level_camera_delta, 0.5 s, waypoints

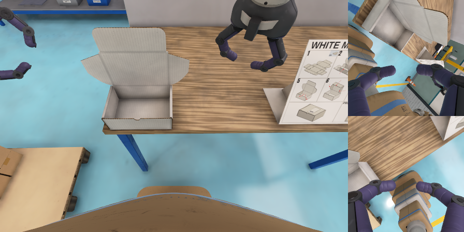R 155 229 286, 16 96 21, 82 -1 -57, 31, tips 0 -24 130, 0 24 130. L -291 206 277, 67 69 27, 43 -66 62, 32, tips 0 25 130, 0 -24 130. Base. Head 0 57. Camera 536, 0 84 54, 100 0 0

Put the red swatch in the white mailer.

R501500500500500500501t500500500i500500500 L501500500500500500501t500501500i500500500 B523426492
